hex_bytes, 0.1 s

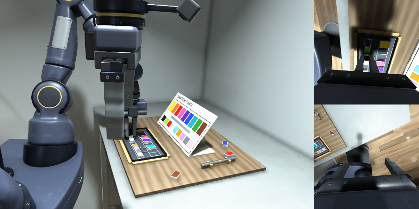R -47 118 317, 0 100 0, 1 0 -100, 110. L -85 363 767, 0 100 -1, 94 0 34, 15. Base. Camera 406, 1 31 95, 100 -4 0

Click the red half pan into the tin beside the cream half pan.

8008008008008008000008027FD825800800800FFF800800800
